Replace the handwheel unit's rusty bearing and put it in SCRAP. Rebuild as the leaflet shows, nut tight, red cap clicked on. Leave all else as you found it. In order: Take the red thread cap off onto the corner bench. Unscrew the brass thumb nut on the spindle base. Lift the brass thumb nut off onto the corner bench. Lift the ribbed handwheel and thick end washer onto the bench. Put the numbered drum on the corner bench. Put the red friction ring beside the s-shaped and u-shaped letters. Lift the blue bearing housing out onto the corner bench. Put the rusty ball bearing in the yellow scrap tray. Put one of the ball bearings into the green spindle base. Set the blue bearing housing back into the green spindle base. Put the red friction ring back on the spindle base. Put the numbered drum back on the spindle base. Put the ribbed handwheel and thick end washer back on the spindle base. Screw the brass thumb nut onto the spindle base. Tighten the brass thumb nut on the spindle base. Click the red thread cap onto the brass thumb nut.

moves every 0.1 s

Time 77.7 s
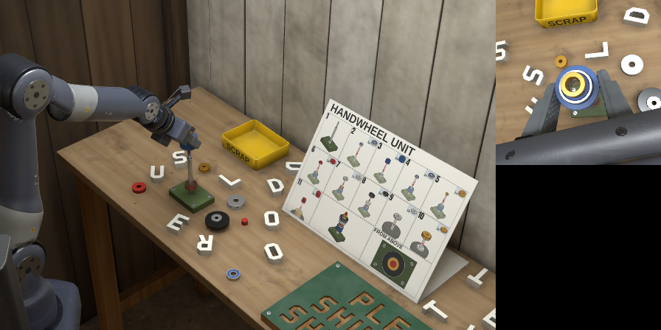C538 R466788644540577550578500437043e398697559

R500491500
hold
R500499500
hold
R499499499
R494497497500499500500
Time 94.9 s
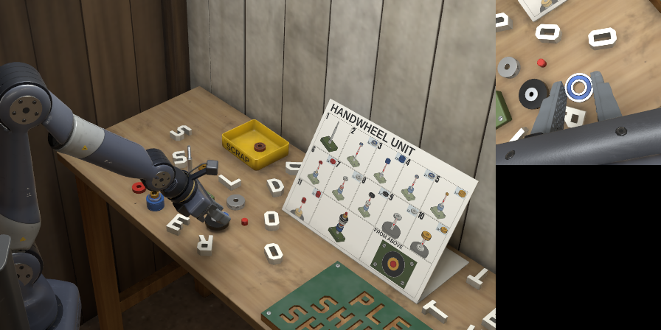C538 R487801594557577529546499411030e400696549

R482479547501488500500
R482482547501488500500
R481484548500488500500
R481486548500488500500
R480487549501488500500
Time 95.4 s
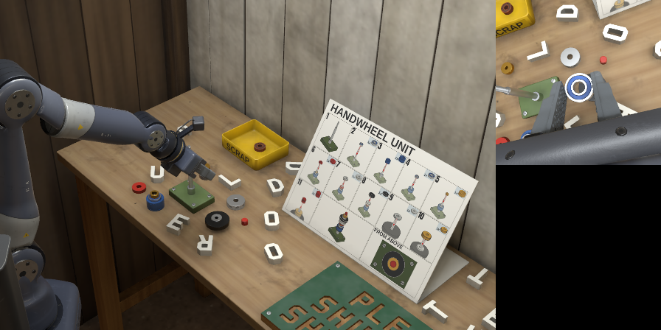C538 R476791620550577541564499423030e396696552

R480489548501488500500
R481491545500489500500
R484493541500491500500
R488495530501494501500
R492497519501496501500
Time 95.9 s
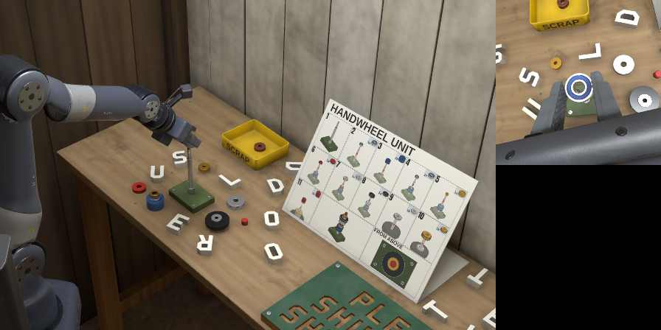C538 R467786642541577549576500436030e397697558

R496499508
hold
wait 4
R500499499
hold
R500500499
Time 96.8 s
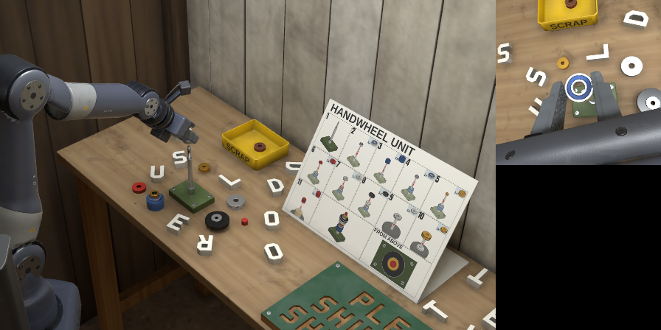C538 R466786644540577550578500437030e397697559

hold
hold
R500504499
R500510499
R500516499
R500520499
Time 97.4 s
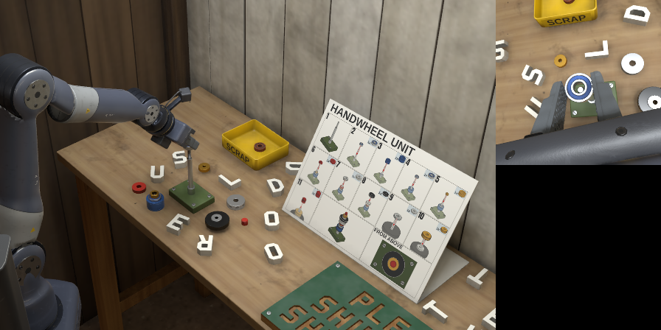C538 R466790644540577550578500437030e399698560

R500521499
R500520499
R500515500
R499509500
R499505499
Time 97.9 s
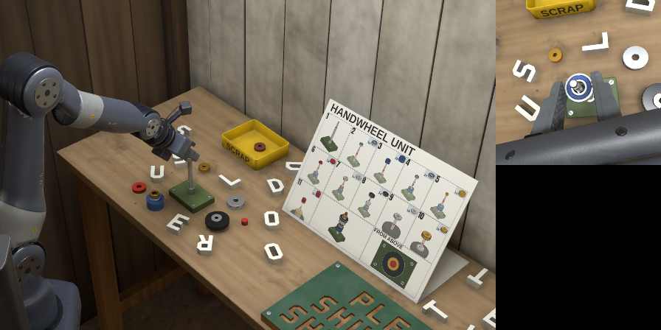C538 R466799644540577550578500437030e402699564

hold
hold
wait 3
R500507500
R500516500
R501526500
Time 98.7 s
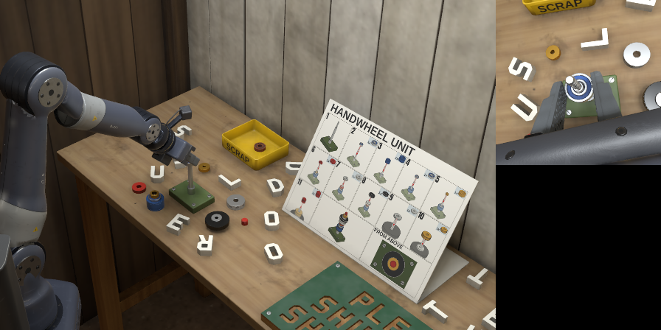C538 R466804644540577550578500437030e404701567

R501532500
R501534500
R500532500
R500523500
R500514500
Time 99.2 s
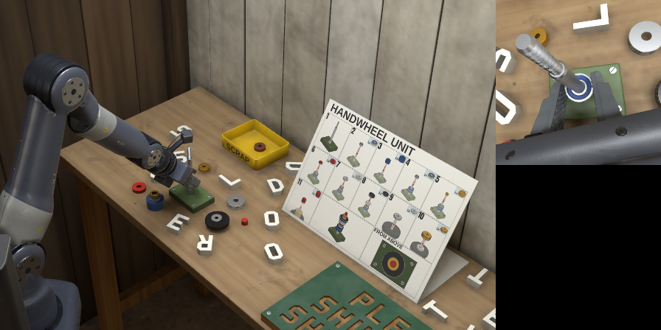C538 R466820644540577550578500437030e412706576

R500505500
hold
hold
R501501500500500500515
hold
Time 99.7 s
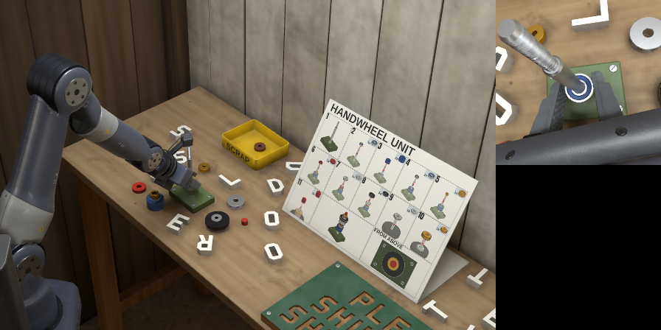C538 R466821644541577550578500437036e412707577

hold
hold
R497497496500500500512
R492494490
R481490482500499500500
